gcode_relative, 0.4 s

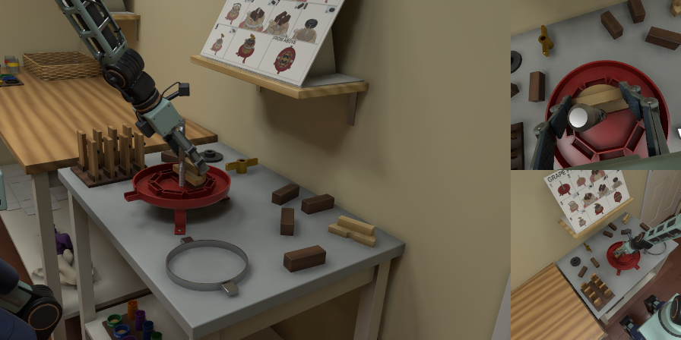R 507 -94 122, 57 3 -82, 6 -100 0, 83. Base. Camera 19 -1106 550, 51 77 -37, 84 -54 5

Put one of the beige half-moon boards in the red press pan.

G91 G1 X1.0 Y-0.5 Z-9.5 A-0.1 B-0.4 C0.0 S71.9
